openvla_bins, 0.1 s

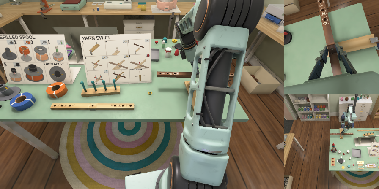R 312 -128 757, 45 61 66, 1 73 -68, 32. Base. Camera 597, 0 -68 -74

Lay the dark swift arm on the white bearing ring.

128 128 128 128 128 128 37 128 128 128
